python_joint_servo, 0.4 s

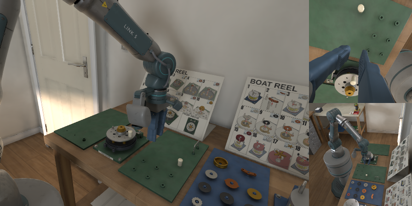R joints 78 15 113 0 53 -114, 122 -448 96, -1 2 -100, -59 81 2, 25. Torso joints 75. Base. Camera -368 -244 431, 86 -35 -37, -35 -93 7
arm.servo_j([1.368, 0.254, 1.977, -0.004, 0.927, -1.998])
arm.gripper.move(0.025)
torso.move(0.075)
base.move(0.000, 0.000, 0.000)

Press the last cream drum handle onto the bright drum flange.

arm.servo_j([1.507, 0.399, 1.846, -0.003, 0.901, -2.130])
